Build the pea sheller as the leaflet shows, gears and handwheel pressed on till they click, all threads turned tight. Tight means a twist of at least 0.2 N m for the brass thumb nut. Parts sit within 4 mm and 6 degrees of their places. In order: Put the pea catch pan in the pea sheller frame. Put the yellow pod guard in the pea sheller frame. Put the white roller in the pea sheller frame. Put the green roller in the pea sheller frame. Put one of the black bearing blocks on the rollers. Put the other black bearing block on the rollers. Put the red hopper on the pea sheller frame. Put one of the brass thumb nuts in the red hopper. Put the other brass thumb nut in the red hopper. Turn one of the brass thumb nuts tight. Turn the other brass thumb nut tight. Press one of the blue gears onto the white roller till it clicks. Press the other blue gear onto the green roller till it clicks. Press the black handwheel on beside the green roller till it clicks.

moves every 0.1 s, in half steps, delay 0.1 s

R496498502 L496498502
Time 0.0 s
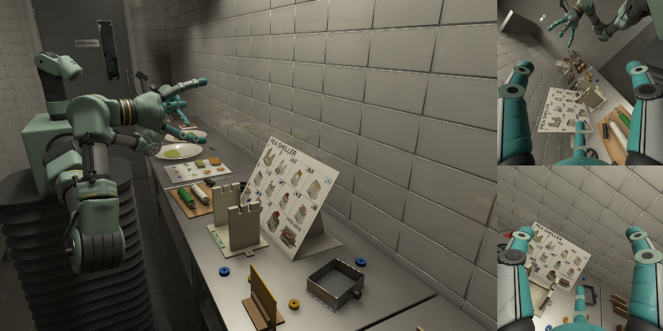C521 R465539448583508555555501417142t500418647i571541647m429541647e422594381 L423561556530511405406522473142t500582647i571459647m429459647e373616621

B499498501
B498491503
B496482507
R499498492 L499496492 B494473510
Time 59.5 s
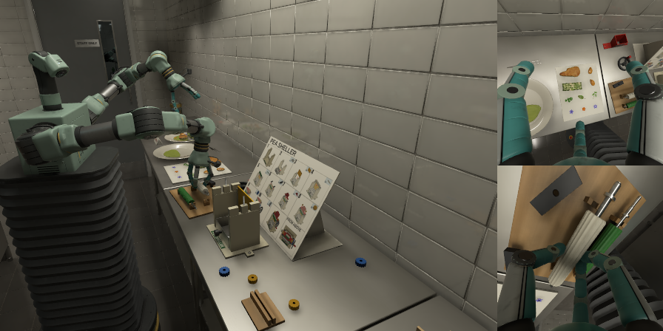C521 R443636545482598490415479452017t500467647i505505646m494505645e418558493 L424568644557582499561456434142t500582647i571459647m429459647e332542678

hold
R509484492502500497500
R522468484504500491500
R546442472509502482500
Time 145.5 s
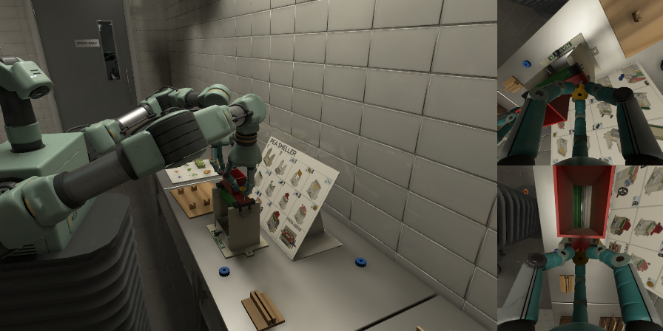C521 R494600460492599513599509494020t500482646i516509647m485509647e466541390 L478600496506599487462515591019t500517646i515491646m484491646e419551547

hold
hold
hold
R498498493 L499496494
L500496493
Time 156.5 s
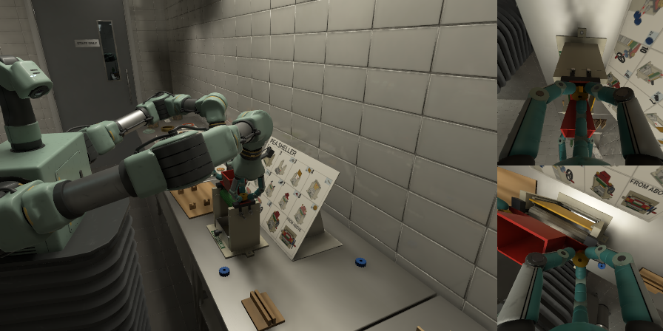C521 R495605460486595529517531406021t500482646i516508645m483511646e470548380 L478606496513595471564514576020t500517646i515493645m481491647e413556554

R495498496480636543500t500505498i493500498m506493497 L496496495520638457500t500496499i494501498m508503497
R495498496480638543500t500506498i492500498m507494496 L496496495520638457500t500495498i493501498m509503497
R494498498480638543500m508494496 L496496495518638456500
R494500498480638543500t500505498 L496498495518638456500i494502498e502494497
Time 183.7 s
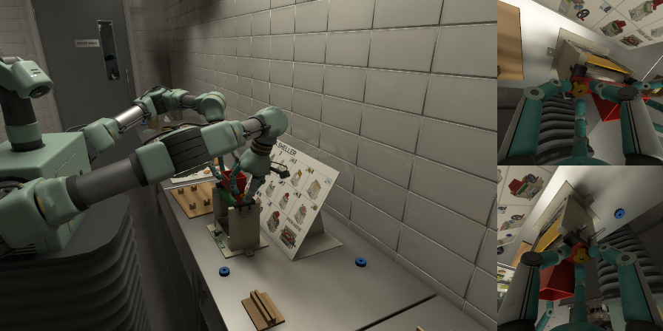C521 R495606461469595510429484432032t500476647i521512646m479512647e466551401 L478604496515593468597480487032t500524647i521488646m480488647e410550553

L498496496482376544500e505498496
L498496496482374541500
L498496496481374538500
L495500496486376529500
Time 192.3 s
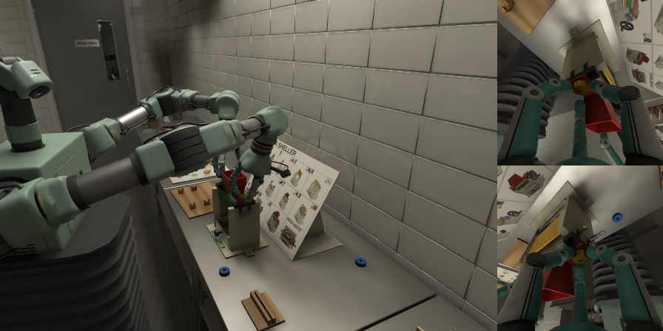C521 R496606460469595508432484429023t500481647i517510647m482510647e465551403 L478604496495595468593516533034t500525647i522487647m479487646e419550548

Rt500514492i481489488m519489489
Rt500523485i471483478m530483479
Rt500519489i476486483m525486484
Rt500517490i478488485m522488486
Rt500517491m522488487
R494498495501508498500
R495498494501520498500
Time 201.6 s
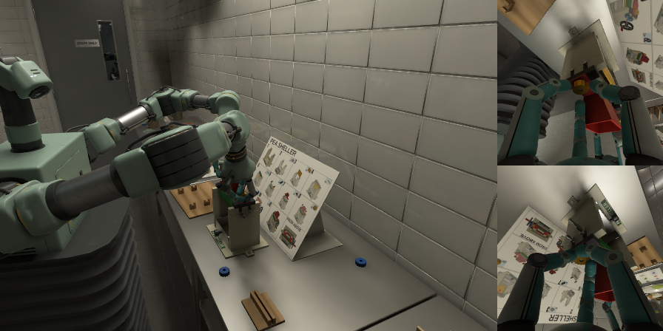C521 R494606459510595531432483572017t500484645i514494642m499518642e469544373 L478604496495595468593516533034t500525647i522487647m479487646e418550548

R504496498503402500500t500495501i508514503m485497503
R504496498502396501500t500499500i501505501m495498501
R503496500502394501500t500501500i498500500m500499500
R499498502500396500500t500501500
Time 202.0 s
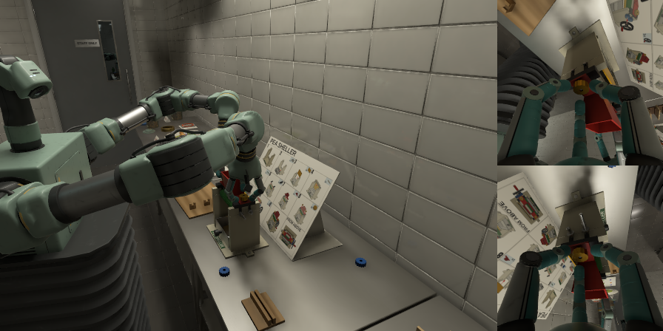C521 R495605459493594534406482528036t500475647i523514647m477511647e470548375 L478604496495595468593516533034t500525647i522487647m479487646e418550548

R498500503500398497500m501502500
R498502503498398496500
R498504503498396496500m500502500
R499506502498400496500m500501500
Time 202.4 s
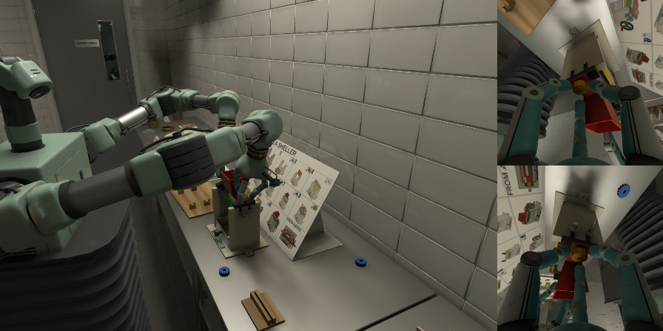C521 R495605460475594523407483468032t500476647i521512647m479512647e469550388 L478604496495595468593516533034t500525647i522487647m479487646e418550548

R497502500501426496500
R497500498m500499500
hold
hold
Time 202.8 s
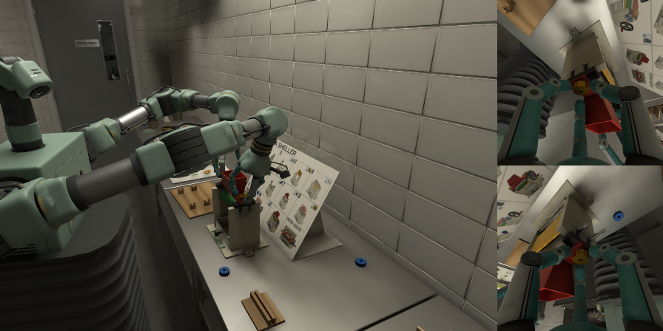C521 R495606461469595509431484429033t500476647i521512647m479513647e466551402 L478604496495595468593516533034t500525647i522487647m479487646e419550548

R495498494498500499500
hold
hold
hold
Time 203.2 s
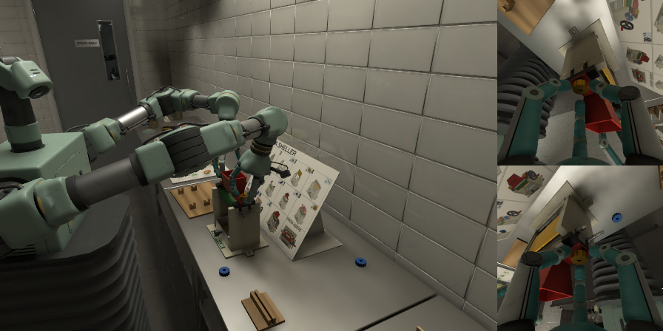C521 R495606460469595508432484429032t500476647i521512647m479512647e466551402 L478604496495595468593516533034t500525647i522487647m479487646e419550548

hold
R496498495t500506500i495497500m505497500
R498498496
Rt500506500i495497500m505497500
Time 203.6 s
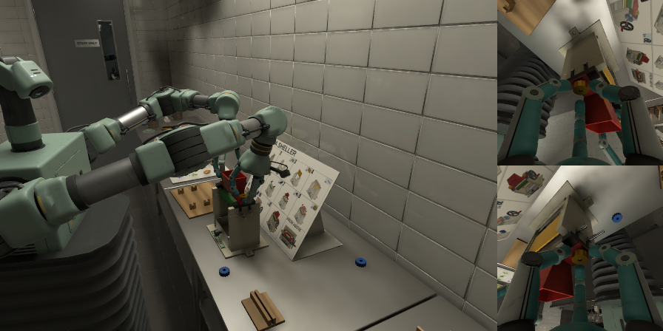C521 R495606460469595508432484429030t500477647i520512647m480511647e465551402 L478604496495595468593516533034t500525647i522487647m479487646e419550548

Rt500506500i495497500m501500500
Rt500505498i494496497m507496497
Rt500513493i483490489m519489489
Rt500520488i475485482m527484482
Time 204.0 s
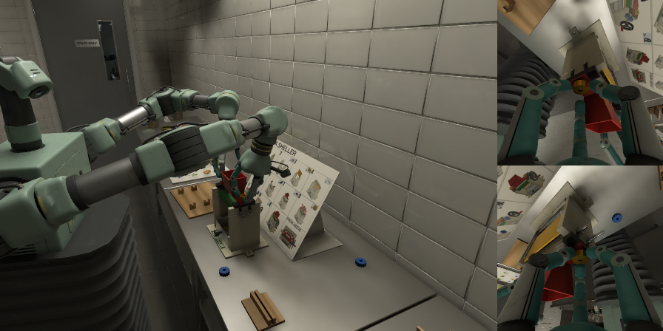C521 R496606460469595508432484429021t500483647i516510647m483510647e465551403 L478604496495595468593516533034t500525647i522487647m479487646e419550548

Rt500518490i477486485m524485484
hold
Rm523485485
hold
hold
R494498498
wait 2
R495498496500512500500t500520488i473485481m527483481
R495498496500528500500t500523486i470483478m530481478
R494498495500546500500t500524485i469482476m531480476
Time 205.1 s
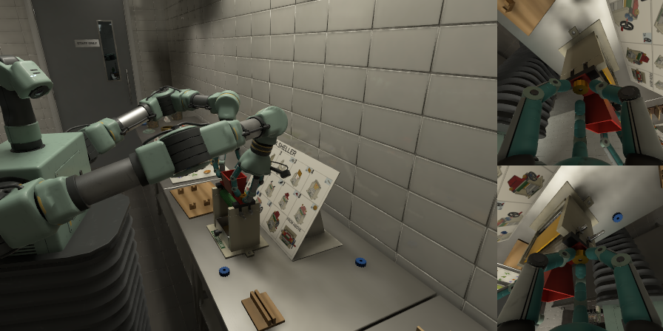C521 R495606460469595509429484431019t500484646i515510646m485510646e465551403 L478604496495595468593516533034t500525647i522487647m479487646e419550548

R495498494501558498500t500524486m529480477
R495498494501564498500m528479477
R495500494501568498500t500524485i467485476m522480482
R495502494500568500500i465487476m520479483
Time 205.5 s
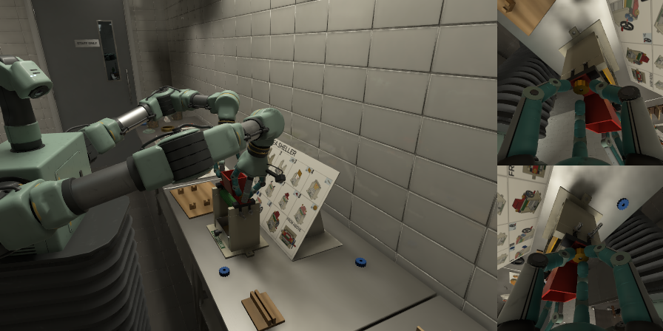C521 R495606460474595519410484458017t500483646i518505646m491511644e468550393 L478604496495595468593516533034t500525647i522487647m479487646e419550548

R496502492500570500500i464490477m518477484
R496502492500570500500i463492476m516475484
R493502492498570499500t501526484m515472483
R491502498498568499500t501524486i466496478m517470481
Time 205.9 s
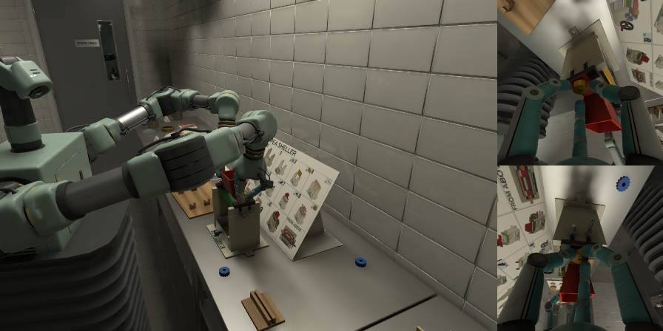C521 R495605460484595528401484498016t500485645i516501645m492515644e470549382 L478604496495595468593516533034t500525647i522487647m479487646e419550548

R493502500498568499500t501523486i466498478m516467480
R493502500498568499500t501524486i466500479m514465480
R491502498498570499500t501524486i465502479m512463480
R490502500498570499500t501523486i465504480m510460480
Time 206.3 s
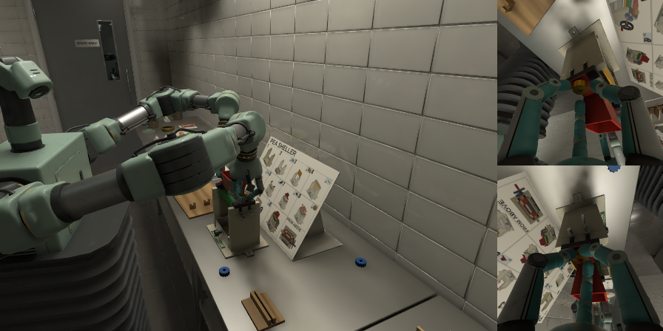C521 R495606460496595532409484537017t500485645i516498644m497518643e470547376 L478604496495595468593516533034t500525647i522487647m479487646e419550548

R492502501500568500500t502524485i465506480m509459480
R492500504500558500500t502523486i466509481
R494500505498546499500t500520488i472496480m517472482
R494498508497528498500
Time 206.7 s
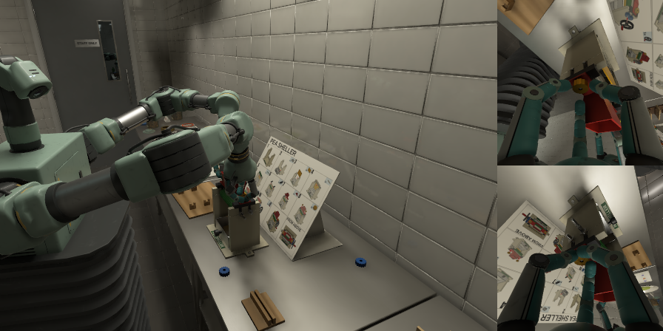C521 R495606459508594532429483569014t500488644i512496643m499520641e469545373 L478604495495595468593516533034t500525647i522487647m479487646e419550548

R495498506497514498500
hold
Rm512472485
hold
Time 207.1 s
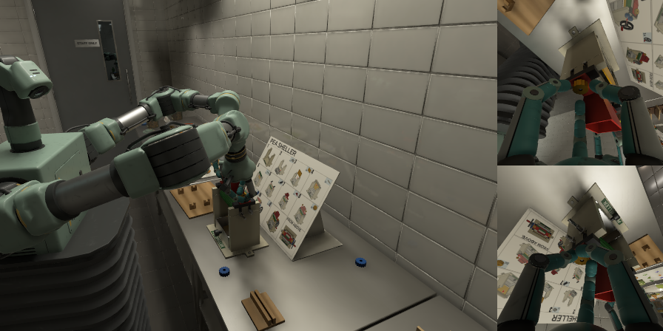C521 R495606459511595530437484576015t500488644i513493643m502520640e469543374 L478604495495595468593516533034t500525647i522487647m479487646e419550548

Rt500515491i480495486m512480488
R494496505t500505497i492500496m504493497
R494494505t500499500i501501500m499500500
R493492502501488498500t500498500i502502501m497502501
R494490501504474498500t500498500i503503501m496503501
R497492500506446499500t500498500i503504501m495503501
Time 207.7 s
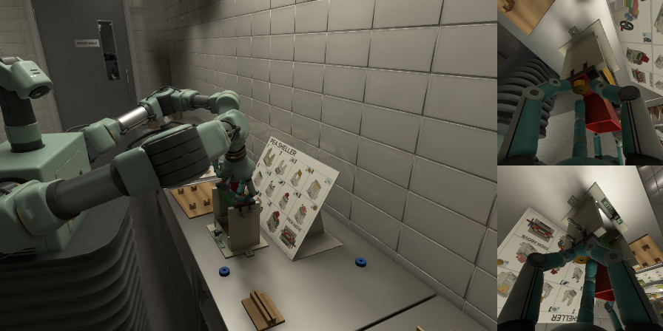C521 R495605459511595530435484575019t500484645i515492642m502519640e469543374 L478604496495595468593516533034t500525647i522487647m479487646e418550548

R501494498504422501500t500494500i508512502m488498503
R503494500503402500500t500492501i509514503m487497504
R503496500502396501500t500493501i507519503m486494504
R503496500502396501500t500498501i500512502m490495503
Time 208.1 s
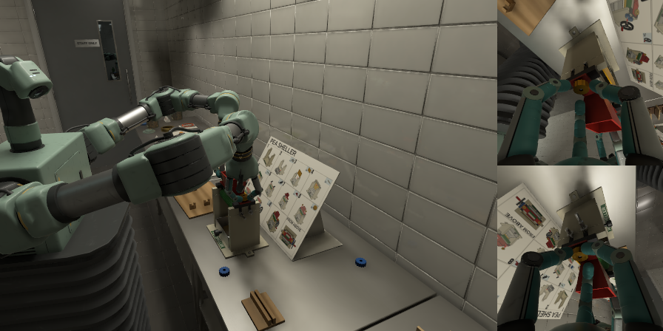C521 R495605460498594535411482543028t500477645i522502645m491519643e470547374 L478604496495595468593516533034t500525647i522487647m479487646e418550548

R502498501500396500500t500501501i497505501m492497503
R499500502500398497500m493498502
R498502503498398496500m494498501
R498504503498398496500m495499501
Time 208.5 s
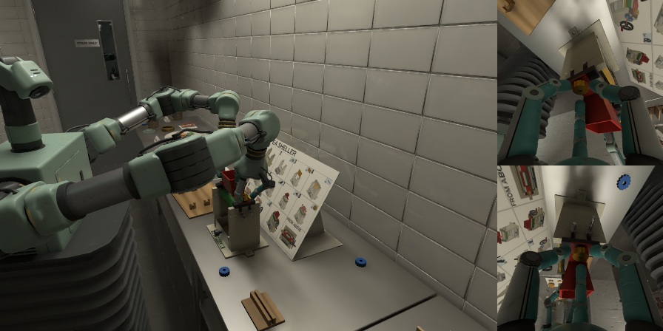C521 R495605460478594527403482483032t500476647i522513647m481512646e470550384 L478604496495595468593516533034t500525647i522487647m479487646e418550548

R498506503498400496500m496500501
R497504500499426494500
R497500498500460497500m502501500
Rm503501499
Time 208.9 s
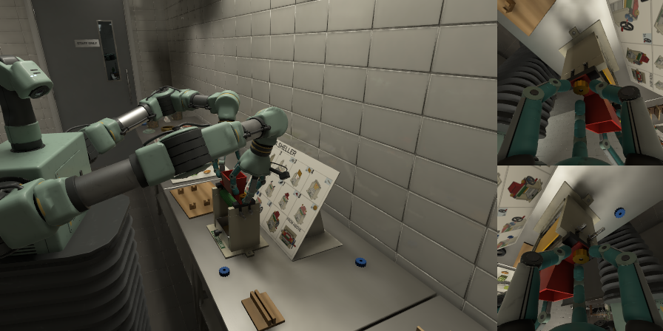C521 R495606461469595510428483433034t500476647i521512647m476511647e466551402 L478604496495595468593516533034t500525647i522487647m479487646e418550548

R496498492
hold
Rt500503500i498499500m503499500
Rt500506500i496497500m504498500
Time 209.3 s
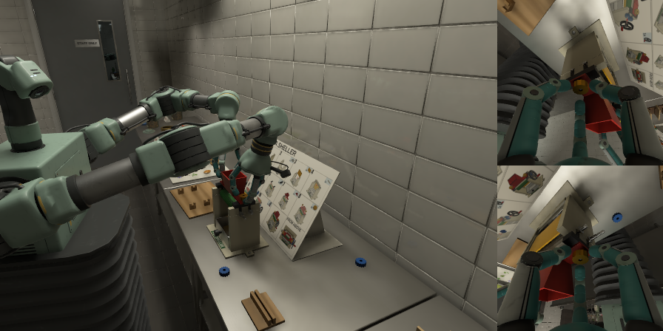C521 R495606460469595508432484429033t500476647i521512647m479512647e465551403 L478604496495595468593516533034t500525647i522487647m479487646e419550547

R495500496m504498500
R494500495t500506500i496497500m504497500
Rt500505500i499500500m504497500
Rt500503498i496498498m504498498
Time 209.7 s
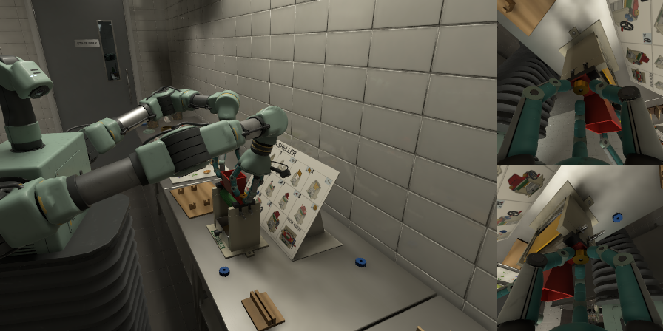C521 R495606460469595508432484429024t500482647i518510647m482510647e465551403 L478604496495595468593516533034t500525647i522487647m479487646e419550548

Rt500514493i483491491m516491491
Rt500523486i472484481m527485481
Rt500526484i469482477m531482477
hold
Rm529483478
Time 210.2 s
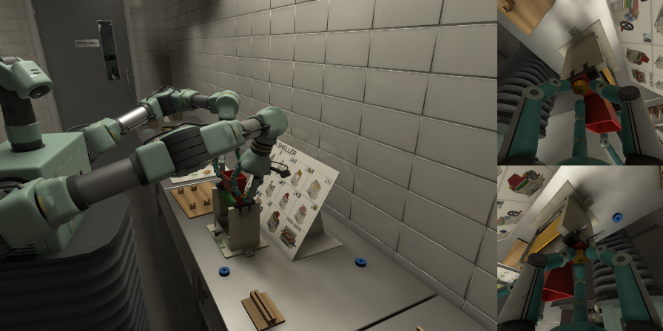C521 R495606460469595508432484429018t500484646i516509646m485509645e465551403 L478604496495595468593516533034t500525647i522487647m479487646e419550548

R494500495501510498500m528483479
R494502495501524498500m524485483
R495502494500542497500
R495502494498554499500
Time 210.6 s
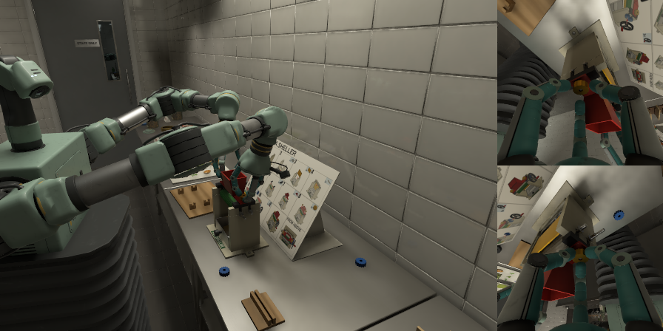C521 R495606460470595511426484434017t500484646i517508646m488509644e466551401 L478604496495595468593516533034t500525647i522487647m479487646e419550548

R493502492498564499500
R494502491498568499500i468485477m521482484
R494502491500570497500m519480485
R494502491501570498500i465489477m517478485
